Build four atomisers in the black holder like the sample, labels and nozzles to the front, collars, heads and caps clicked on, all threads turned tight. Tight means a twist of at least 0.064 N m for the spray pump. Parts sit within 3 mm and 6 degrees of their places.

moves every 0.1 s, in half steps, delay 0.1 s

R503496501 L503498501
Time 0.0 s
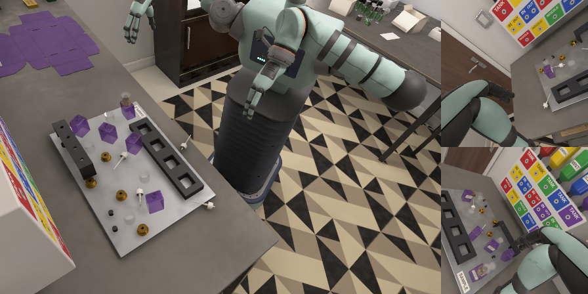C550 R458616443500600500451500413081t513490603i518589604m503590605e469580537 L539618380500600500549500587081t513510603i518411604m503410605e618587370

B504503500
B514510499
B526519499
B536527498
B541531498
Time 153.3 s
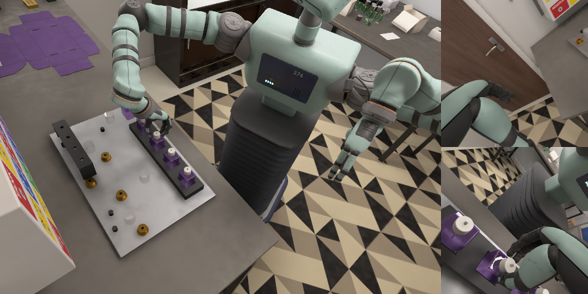C550 R473672394494598484583514553023t513522605i520557605m505557606e450610456 L585617338500600500550500587081t513510603i518411604m503410605e669593349

Rt500505499i500496500m500494499
Rt500500499i500496500m500498499
Ri500495500m500499499
Rt500505499i500499500m500497499
Rt501514497i499497499m500494498
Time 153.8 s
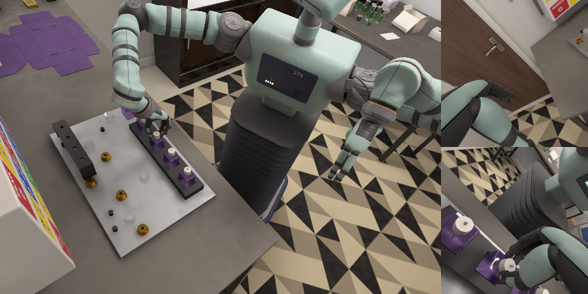C550 R473672394493598484583514553017t513523604i520552606m505553605e450610456 L585617338500600500550500587081t513510603i518411604m503410605e669593349

Rt501516496i499496498m500493498
Rm500493497
R504498502500524500500i499494498m500492497
R503498501500568500500
R503496501498598501500t501514496
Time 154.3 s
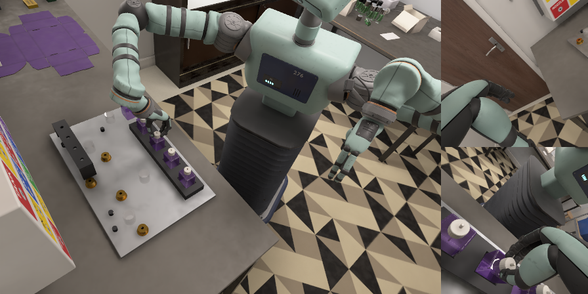C550 R473672394490598486594515532014t513526604i520553605m506553605e450609460 L585617338500600500550500587081t513510603i518411604m503410605e669593349

R503496501498608501500t502516495i499493498m499491496
R502498499500610500500t502518494i499492498m499490496
R501498497499610498500i499492497m499489495e508472549
R501496497497610499500
R502496499498610501500
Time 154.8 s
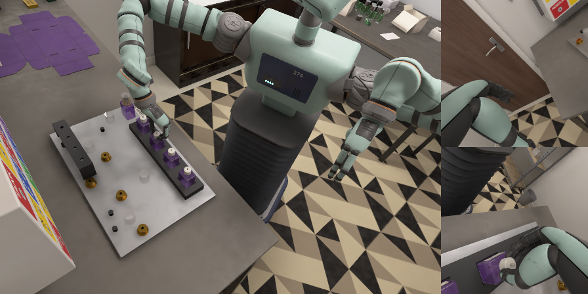C550 R473672394482598500582515445014t513526604i520553605m505552605e450605472 L585617338500600500550500587081t513510603i518411604m503410605e668593349

R502496499500610500500
R500496500500610500500
R499496498498610501500
R499496498498610501500
R499496498498610501500
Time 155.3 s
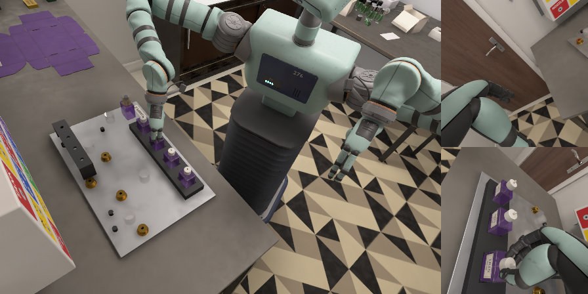C550 R473672394492598517484515403014t513526604i520552605m505552605e451602474 L585617338500600500550500587081t513510603i518411604m503410605e668593349

R498496501498610501500
R498496501500610500500
R497496502500610500500e504490418
R498496504501586502500
R500496504502542503500t506518493
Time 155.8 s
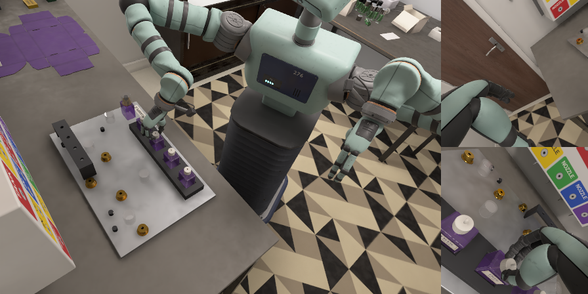C550 R472672393508598515413515452013t509527604i520551604m505553605e451602460 L585617338500600500550500587081t513510603i518411604m503410605e668593349

R502498503
hold
hold
Rt508518494
hold
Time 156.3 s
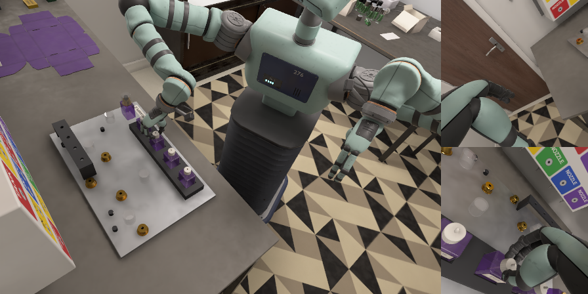C550 R473672393509598515409514462013t509527604i520551604m505553605e452601456 L585617338500600500550500587081t513510603i518411604m503410605e669593349

R500498504
hold
Rt508519493
hold
hold
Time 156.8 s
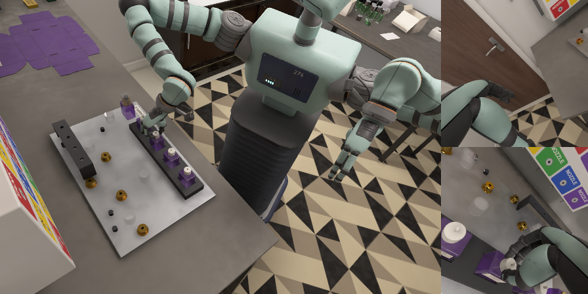C550 R473672394509598515409514461013t511526604i520551604m505553605e452601456 L585617338500600500550500587081t513510603i518411604m503410605e669593349

Rt504510497i499497499m500494498
R501498502499500498500t499500500i500499500m500499500
R501498502499498498500t499499500i500501500m500501500
R499496503500492500500t500499500i500502500m500502500
R501496502500458500500t501499500i500503500m500503500
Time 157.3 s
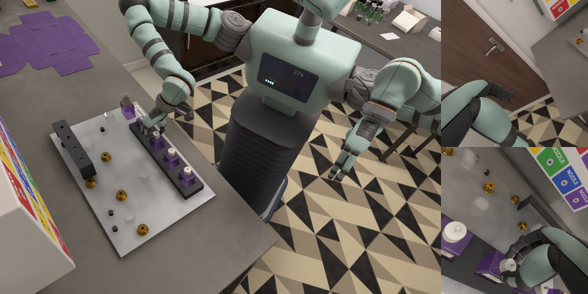C550 R472672394509598516410515459017t510524604i521553604m505554606e451601457 L585617338500600500550500587081t513510603i518411604m503410605e669593349

R503498501500422500500t501498500i500503500m500503500
R504498502500406500500t501495500i500506501m500504500
R504496502500404500500t501496500
R504496502500402500500i499503501
R504496502499408498500t501499500
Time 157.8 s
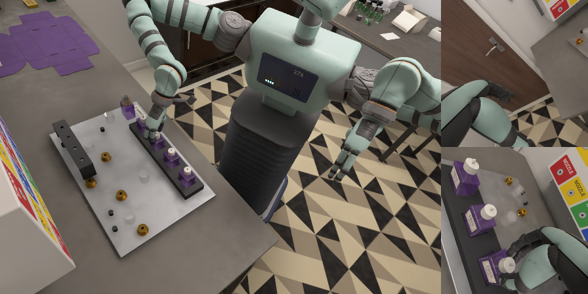C550 R473672394494598518469516406027t512520604i520559605m505559606e451603472 L585617338500600500550500587081t513510603i518411604m503410605e669593349

R503496501497442499500
hold
hold
hold
Rt500505500i500494500m500494500
hold
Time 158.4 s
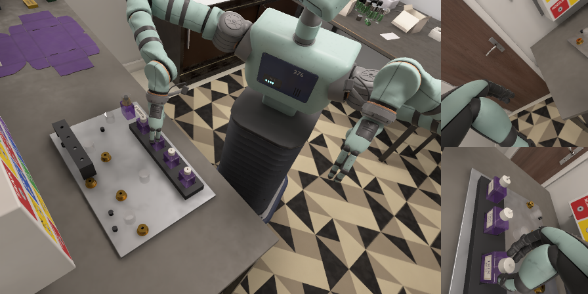C550 R473672394490598515494515401027t512519604i520559606m505559606e451602476 L585617338500600500550500587081t513510603i518411604m503410605e669593349

Rt500505500i500494499m500494499
Rt500504500i500494499m500494499
Rt500499500i500499500m500494500
Rt501503499i500499499m500499499
Rt501511497i499496499m500497498
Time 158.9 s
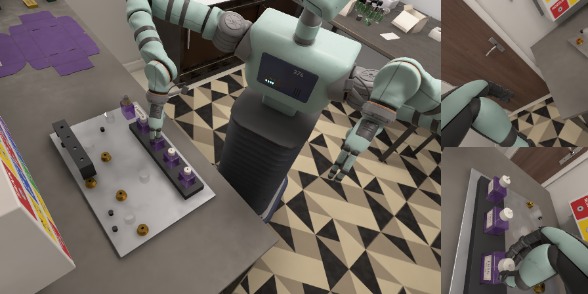C550 R473672394491598515494514401017t512523605i520553605m505551606e451602476 L585617338500600500550500587081t513510603i518411604m503410605e669593349

Rt502515496i499494498m500496497
R501498502500514500500t501513496
R500498500500542500500i499493498m500494497
R498496501500562500500t501512496m500493497
R498496501500570500500i499493498e499498459
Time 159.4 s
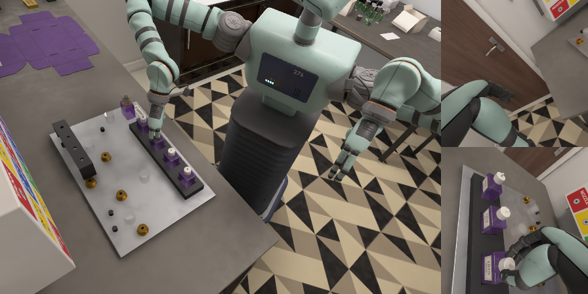C550 R473672394494598517474515405014t511525604i520552605m506552605e451603472 L585617338500600500550500587081t513510603i518411604m503410605e669593349

R500498500500554500500t504512497
R501496502501526502500
Rt507513496m499494498
Rt507515496i498493498m499493498
Rt508517494i498492497m499492497
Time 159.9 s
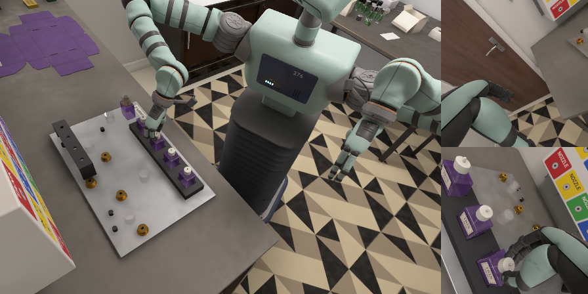C550 R473672394499598518446515417013t509526604i521552605m505551605e451603468 L585617338500600500550500587081t513510603i518411604m503410605e668593349

Rt504509498i499496499m500496499
Rt500499500i500499500m501500500
R501498502500500500500t500498500i500501500m500501500
Rt500498500i500501500m500502500
R501496502500498500500t501498500i500502500m500502500
Rt501498500i500503500m500503500
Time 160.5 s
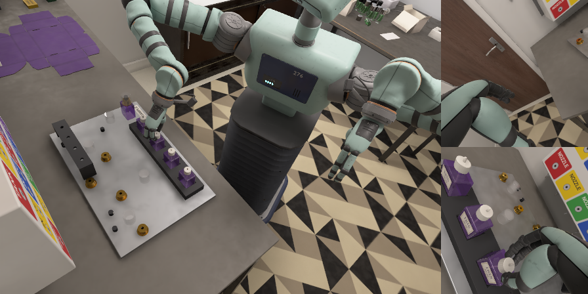C550 R473672394499598518447515417018t509523604i521554605m506553605e451603468 L585617338500600500550500587081t513510603i518411604m503410605e668593349

R501484502t502492500i500509500m500509500
R501462502500502500500t502494500i499508500
R503454498500498500500t503495500
R511466491500486500500m500503500
R515478486500468500500
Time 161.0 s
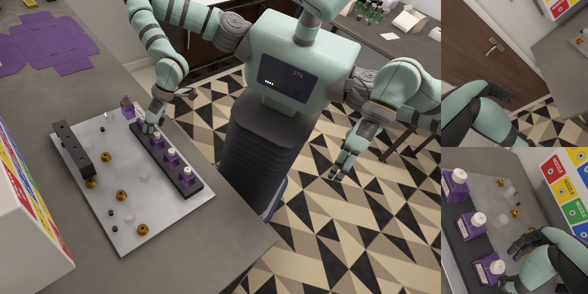C550 R474665393498598518450515415033t512516604i520563605m506562605e451600469 L585617338500600500550500587081t513510603i518411604m503410605e668593349

R517486485500450500500
R515492486500438500500
R514494489500432500500
R513494490500432500500
R513494490499432498500
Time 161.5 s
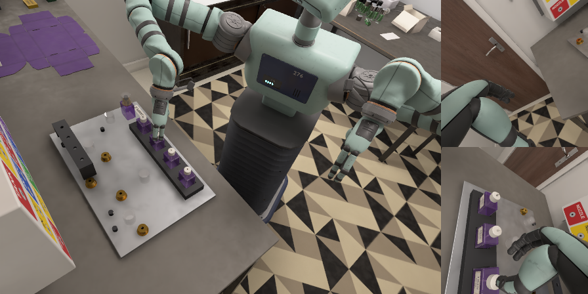C550 R477663388489598515504515401034t512516604i520563605m506563605e451601471 L585617338500600500550500587081t513510603i518411604m503410605e668593349

R511496491499430498500
R510496494500430500500
R510496494498430501500
R509496495498430501500e498506478
R509496495500430500500
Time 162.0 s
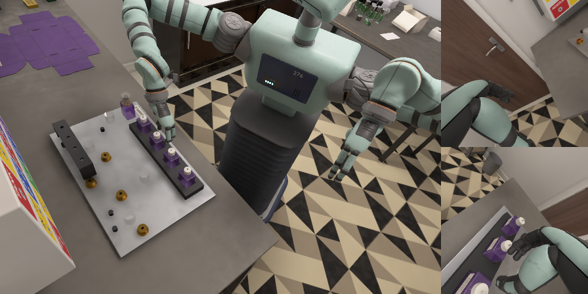C550 R480663386483598504563514424034t512516604i520563605m506563605e451603469 L585617338500600500550500587081t513510603i518411604m503410605e668593349

R509496492500430500500
R509498492500430500500
R509498492500432500500
R510498494498432501500
R512498493498430501500
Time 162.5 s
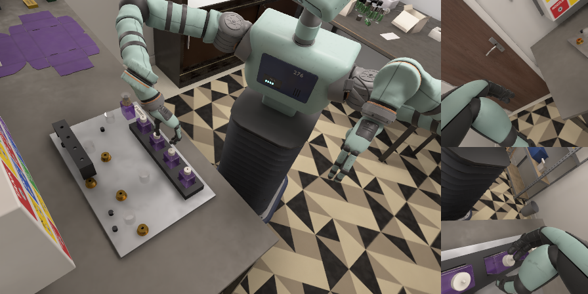C550 R482662383484598493597514479034t512516604i520563605m506563605e450607459 L585617338500600500550500587081t513510603i518411604m503410605e668593349

R513500490501432502500
R513502487501434502500
R514504485500442500500e512510442
R516508484500456500500
R513506490498474501500
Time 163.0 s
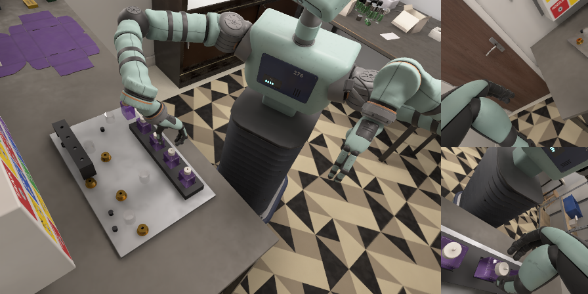C550 R486664379491598485593514534034t512516604i520563605m506563605e452611444 L585617338500600500550500587081t513510603i518411604m503410605e669593349

R507502496498490501500
hold
hold
hold
R501512502501488502500i500499500m500499500
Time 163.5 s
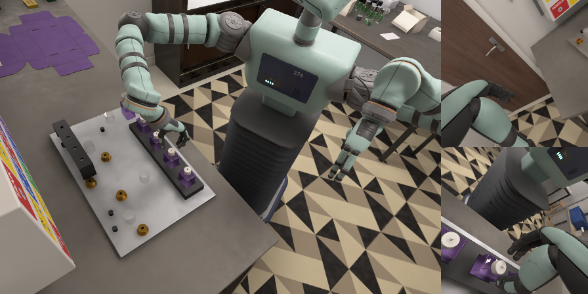C550 R486665378491598484591514538034t512516604i520563605m506563605e453612443 L585617338500600500550500587081t513510603i518411604m503410605e669593349

R501526502501474502500t501505500i500497500m500497500
R501530502500472500500t500501501m500498500
R501528502500476500500t500503500m500498500
R502516503500486500500t501509498i499495499m500495498
R502504503t500503500i500498500m500498500
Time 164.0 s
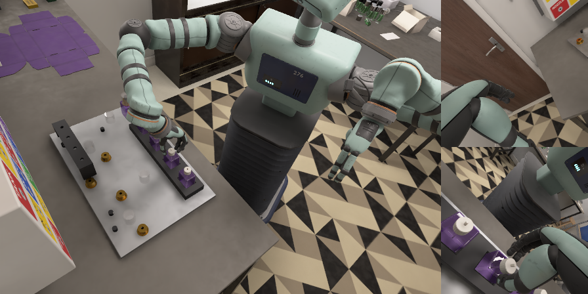C550 R487672378494598483581514556026t513520604i520559605m506559605e454616439 L585617338500600500550500587081t513510603i518411604m503410605e669593349

Rt500499500i500501500m500500501
Rm500502501
Rt500500501i500498500m500498500
Rt500504501i500495500m500494500
Rt500504500
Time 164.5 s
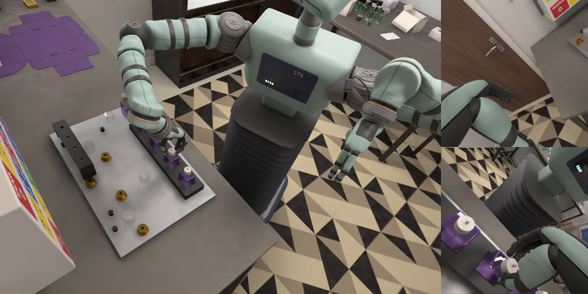C550 R487672378494598483581514556023t513521605i520557605m506557605e454616439 L585617338500600500550500587081t513510603i518411604m503410605e669593349

Rt500506500i500495500m500495500
Rt500506500i500495500m500494500
Rt500500499i500495500m500499500
Rt500504499i500499500m500498499
Rt501510497i499498499m499496498
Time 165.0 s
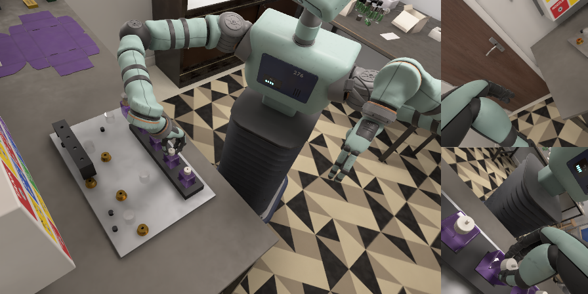C550 R487672378494598483581514556017t513523605i520552606m506553606e454616439 L585617338500600500550500587081t513510603i518411604m503410605e669593349

Rt501515496i499496498m499494497
Rt501512497
R501496502500508500500t501510498
R501496502500546500500m500495498
R503498501500586500500t500510497
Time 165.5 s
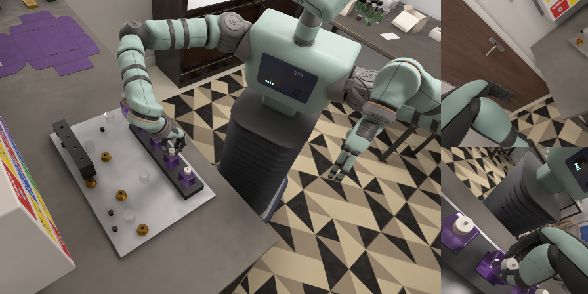C550 R487672378493598484585514550014t513525605i520552605m505552605e454616439 L585617338500600500550500587081t513510603i518411604m503410605e669593349

R503496501500606500500e485482553
R502496499498610501500t501512496m500494498
R502496499498610501500t501514496i499495499
R502496499499610498500i499494498m500493497
R501496497499610498500
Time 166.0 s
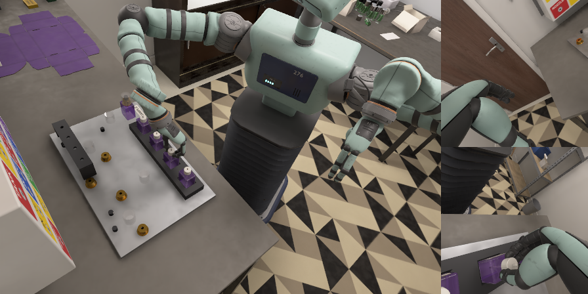C550 R486672378482598498589516457014t513526604i520552605m505553606e450611453 L585617338500600500550500587081t513510603i518411604m503410605e669593349

R499496498498610501500
R499496498498610501500
R499496498498608501500
R499496498498610501500
R500496500499610498500
